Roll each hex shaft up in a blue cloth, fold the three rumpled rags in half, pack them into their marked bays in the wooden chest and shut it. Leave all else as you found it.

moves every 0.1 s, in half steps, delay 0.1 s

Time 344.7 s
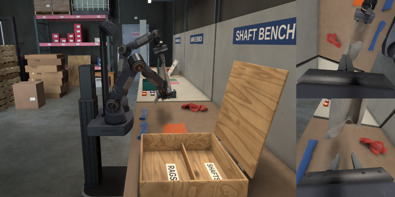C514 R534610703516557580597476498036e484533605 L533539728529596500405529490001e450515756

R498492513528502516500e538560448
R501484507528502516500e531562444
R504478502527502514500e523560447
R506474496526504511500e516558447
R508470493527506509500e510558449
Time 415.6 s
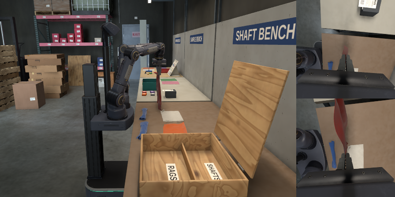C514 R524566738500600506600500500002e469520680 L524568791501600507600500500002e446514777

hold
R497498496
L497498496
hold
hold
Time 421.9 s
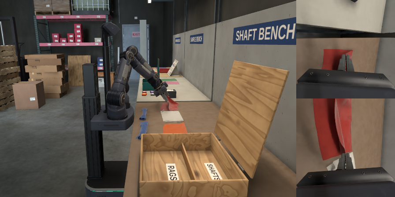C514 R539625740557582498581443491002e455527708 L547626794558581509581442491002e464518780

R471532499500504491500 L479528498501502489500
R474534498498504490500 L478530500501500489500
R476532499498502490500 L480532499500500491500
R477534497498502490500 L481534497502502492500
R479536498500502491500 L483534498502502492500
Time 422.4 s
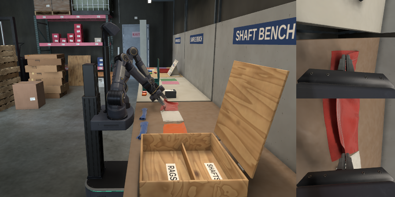C514 R532634740564577496576436489002e444535719 L542634794565576509576436490002e466522791

R481536497499502493500 L483532498499502493500
R487522498 L490520497
R495508497
L499500497501500498500
L498498499
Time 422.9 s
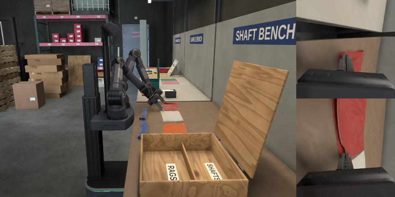C514 R530640740567574495574433489002e439540725 L539640794568573508574433489002e470525795

hold
hold
hold
R498498499501500498510 L498498499500500500511
R498498499501500498508
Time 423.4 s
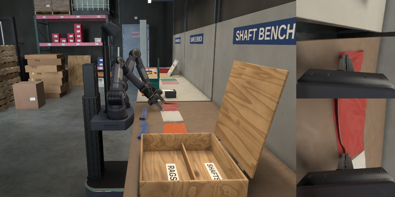C514 R530640740567574495573433489002e439540725 L539640794568573508573433489002e470525795

hold
R499500497500500500500 L499498497
hold
hold
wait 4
R494496499501500503500 L495498502501500503500
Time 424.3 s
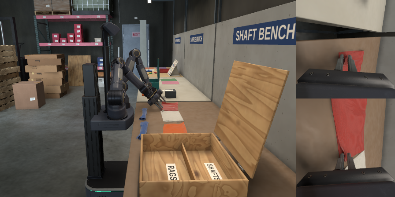C514 R530641740567574495573433489010e439541725 L539640794568573508573433489013e470525795

R489494499501500507500 L488496505501500507500
R487492498503500513500 L485492508500502509500
R487488498503500515500 L484490510500502513500
R490484497504500518500 L483486511500502518500
R490482497502500521500 L482484509499502520500
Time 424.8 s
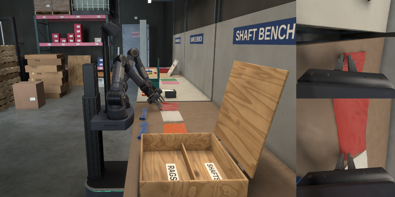C514 R527638740558581497580442487010e446533717 L536638797560579508580441488013e465522793

R491478495503500524500 L485480508497504523500
R492474494504500527500 L488476505498504526500
R496474491504500527500 L493472501498504526500
R501470489505500530500 L495468497497502528500
R505468487505500530500 L496464498498502530500
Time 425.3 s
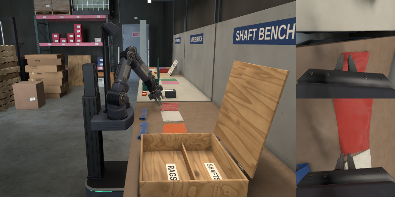C514 R526632738538593499592463486010e463524698 L533632798541591504590460486013e461518783

R506464483505500530500 L501460498498502530500
R505472487504500522500 L500466500498502521500
R502486492 L498482499499500511500
hold
R498498499
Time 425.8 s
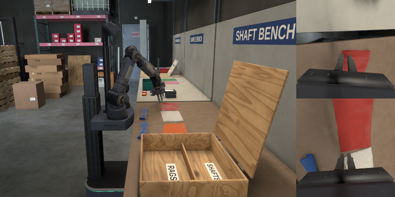C514 R527627736523597502596478485010e470523689 L534626798526596503596474486013e462517779

R498498499500500500500
hold
R506500488499504506497 L509498496501500503519
R522502471501512516500 L529498488501500507500
R533504458502518523500 L545498483499500511500
R532504456501518525500 L549498483498498513500
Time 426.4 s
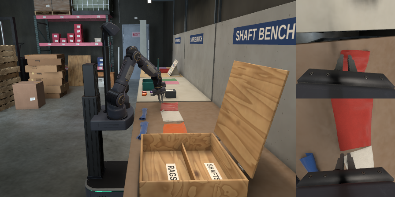C514 R530627732516599501597485480006e476525686 L538626797523597503596478486014e469519776

R525504461500518522500 L545498483499498511500
R523508464500518518500 L542498483499498511500
R522516466500518509500 L542498483499500511500
R522524466501516503500 L542498483499500511500
R516530472500516500500 L540498484500498509500
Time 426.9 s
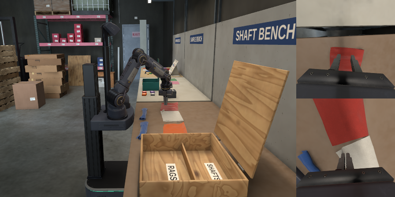C514 R537630723501600500593500464003e485529683 L550626793512599502598488487032e482524770

R513534480500514500500 L537498485500498509500
R505532489500510500500 L533498488498498508500
R498532495e511512514 L533498488498500508500
R495530497e508512515 L531498489499500506500
R494526499 L525498490501500507500
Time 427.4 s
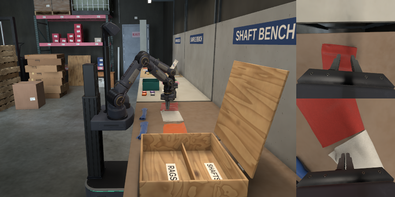C514 R540639719500600500590500456003e488532685 L560626790504600501599496488032e492531767

R492518498 L522498491499498506500
R491508500 L518498491
R488502501 L514498494499500502500
R485500503 L513498493501500503500
R484498505 L512498495501500503500
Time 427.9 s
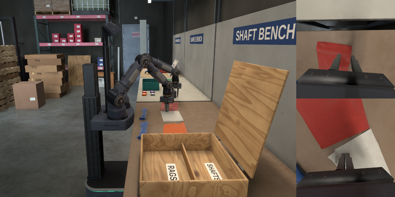C514 R538642719500600500590500456003e488532686 L565626788499600500599501489032e497535766

R482498509 L510498494
R479500510 L509498496499500502500
R476500512 L506498496
R474500511 L504498497501500503500
R472498515 L502498496501500503500
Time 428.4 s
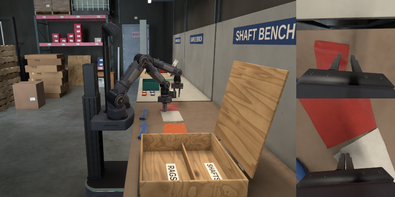C514 R533643722500600500590500456003e485531688 L568626787497600500599503490032e500538766

R478498511
R488498505
L498498499
hold
hold
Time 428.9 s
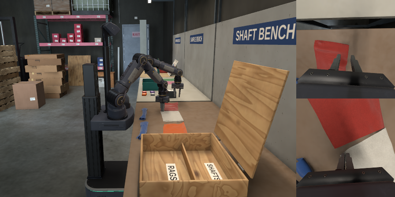C514 R529643724500600500590500456003e484530688 L568626787496600500599504490032e500538766

hold
R499502497
R499504497
R498504499
R498504499
R498504499
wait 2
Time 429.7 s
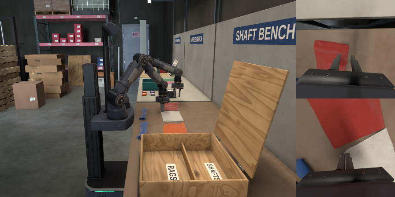C514 R530643724500600500590500456003e484531689 L568626787496600500599504490032e500538766

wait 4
R497490501
R496476500
R495466502
R496464500500502500500
R497478501
